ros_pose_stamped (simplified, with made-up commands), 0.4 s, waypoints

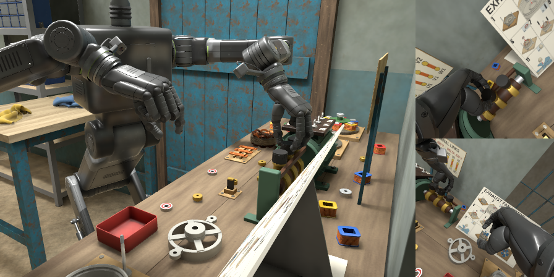R 513 -152 240, 19 28 -94, 82 48 31, 15, tips 15 26 124, 15 68 125, 6 43 74, -10 41 66, -21 39 60. L 558 154 162, -1 0 -100, -99 -13 1, 25, tips 15 -26 124, 24 -66 125, 6 -66 125, -10 -41 57, -22 -41 51. Camera 1002 -451 414, -74 60 -32, 63 78 1
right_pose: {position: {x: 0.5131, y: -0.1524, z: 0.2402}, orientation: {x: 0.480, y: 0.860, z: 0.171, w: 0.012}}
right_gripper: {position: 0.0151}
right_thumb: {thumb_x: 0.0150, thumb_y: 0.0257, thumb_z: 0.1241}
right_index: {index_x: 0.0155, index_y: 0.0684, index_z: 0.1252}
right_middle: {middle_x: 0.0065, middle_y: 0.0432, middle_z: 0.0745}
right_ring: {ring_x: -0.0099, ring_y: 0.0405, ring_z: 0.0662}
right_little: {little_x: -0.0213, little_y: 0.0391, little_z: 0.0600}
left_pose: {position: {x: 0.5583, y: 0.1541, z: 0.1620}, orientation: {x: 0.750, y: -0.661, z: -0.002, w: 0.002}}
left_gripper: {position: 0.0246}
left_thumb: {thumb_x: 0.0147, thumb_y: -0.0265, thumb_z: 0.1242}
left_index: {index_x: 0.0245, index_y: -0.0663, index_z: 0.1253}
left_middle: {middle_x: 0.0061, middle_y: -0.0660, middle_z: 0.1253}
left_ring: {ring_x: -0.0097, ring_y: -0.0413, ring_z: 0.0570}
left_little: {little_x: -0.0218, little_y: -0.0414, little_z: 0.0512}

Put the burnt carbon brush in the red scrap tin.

right_pose: {position: {x: 0.5133, y: -0.1525, z: 0.2399}, orientation: {x: 0.480, y: 0.860, z: 0.172, w: 0.012}}
right_gripper: {position: 0.0153}
right_thumb: {thumb_x: 0.0156, thumb_y: 0.0253, thumb_z: 0.1246}
right_index: {index_x: 0.0155, index_y: 0.0686, index_z: 0.1252}
right_middle: {middle_x: 0.0064, middle_y: 0.0433, middle_z: 0.0747}
right_ring: {ring_x: -0.0100, ring_y: 0.0408, ring_z: 0.0659}
right_little: {little_x: -0.0215, little_y: 0.0391, little_z: 0.0597}
left_pose: {position: {x: 0.5594, y: 0.1543, z: 0.1618}, orientation: {x: 0.971, y: -0.238, z: -0.002, w: 0.003}}
left_gripper: {position: 0.0102}
left_thumb: {thumb_x: 0.0171, thumb_y: -0.0450, thumb_z: 0.1191}
left_index: {index_x: 0.0227, index_y: -0.0566, index_z: 0.1225}
left_middle: {middle_x: 0.0057, middle_y: -0.0579, middle_z: 0.1219}
left_ring: {ring_x: -0.0102, ring_y: -0.0419, ring_z: 0.0564}
left_little: {little_x: -0.0215, little_y: -0.0417, little_z: 0.0511}
